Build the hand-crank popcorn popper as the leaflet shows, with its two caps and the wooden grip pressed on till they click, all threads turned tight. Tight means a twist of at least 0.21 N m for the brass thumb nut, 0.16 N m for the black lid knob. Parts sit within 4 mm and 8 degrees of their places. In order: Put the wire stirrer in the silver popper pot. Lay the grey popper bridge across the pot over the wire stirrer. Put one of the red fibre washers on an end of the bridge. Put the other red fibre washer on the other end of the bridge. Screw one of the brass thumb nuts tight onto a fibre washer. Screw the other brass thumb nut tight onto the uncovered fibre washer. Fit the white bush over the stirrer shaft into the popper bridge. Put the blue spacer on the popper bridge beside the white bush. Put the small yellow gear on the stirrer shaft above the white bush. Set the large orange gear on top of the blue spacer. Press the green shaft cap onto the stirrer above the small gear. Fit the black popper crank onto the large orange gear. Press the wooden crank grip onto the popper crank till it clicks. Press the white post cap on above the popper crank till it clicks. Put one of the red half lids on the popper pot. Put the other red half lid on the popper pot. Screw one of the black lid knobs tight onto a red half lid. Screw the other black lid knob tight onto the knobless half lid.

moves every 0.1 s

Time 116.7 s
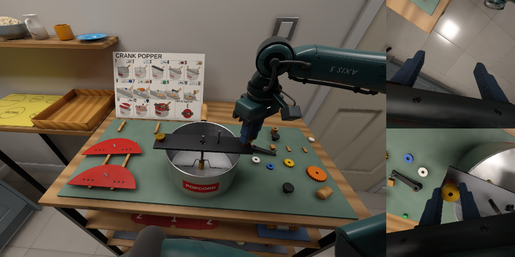C540 R543581331500600500414500449026e611531302 L396577293500600500529500404078e369529224 E487541

R500504500
hold
hold
hold
R500503500
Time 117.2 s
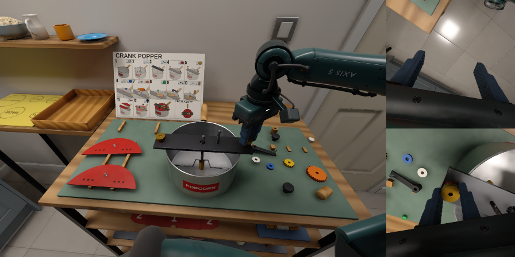C540 R543582331500600500414500449026e611531302 L396577293500600500529500404078e369529224 E487541

R500505500500504500500
R500504500500523499500e500497500
R501502500500543499500e500495499
R501502500500552500500
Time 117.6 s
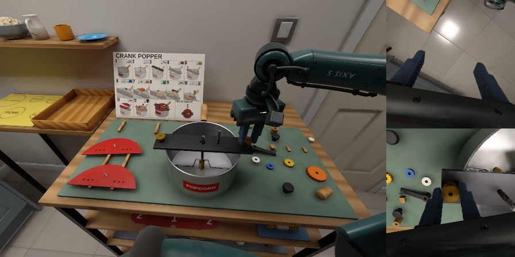C540 R543583331500600500402500480026e611531302 L396577294500600500529500404078e369529224 E487541

R501502500500554499500
R501502500500554499500
R501502500500554499500e501496499
R501502500500554499500
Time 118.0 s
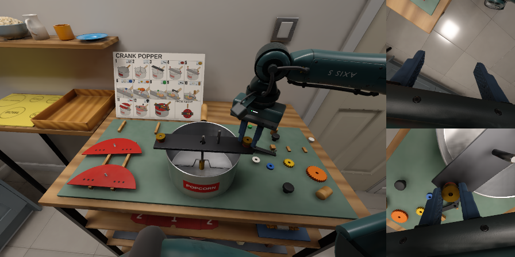C540 R543583331500600500425500566026e611530302 L396577294500600500529500404078e369529224 E487541

R501502500500554499500
R501502500500554499500
R501502500500554499500e500495499
R501502500500554499500
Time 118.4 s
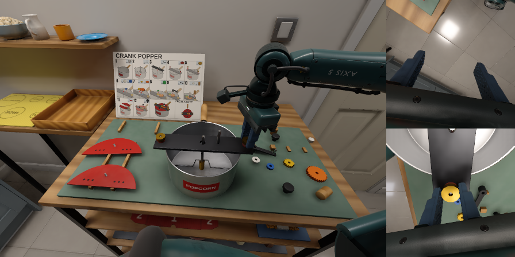C540 R543583331500600500496500600026e611529302 L396577293500600500529500404078e369529224 E487541

R501502500500554499500
R501502500500554500500
R501502500500554500500e500497499
R501502500500554499500
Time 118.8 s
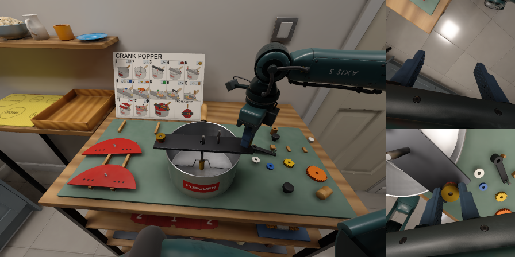C540 R543583331500600500569500572025e611528302 L396577294500600500529500404078e369529224 E487541

R501501500500554499500
R501501500500555499500e500496499
R501501500500555499500
R501501500500554499500
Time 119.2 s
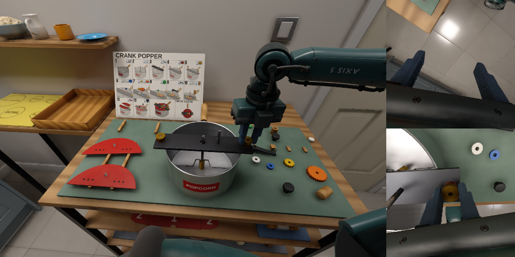C540 R543583331500600500600500498025e611526301 L396577293500600500529500404078e369529224 E487541

R501501500500553499500e499496500
R501501500500553499500
R501501500500554499500
R501501500500554499500e500495499
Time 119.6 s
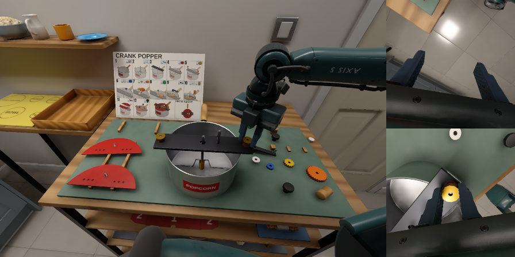C540 R543583331500600501567501426025e611525301 L396577294500600500529500404078e369529224 E487541

R501501500500553499500
R501501500499553499500
R502501500499550499500
R502501500500532499500
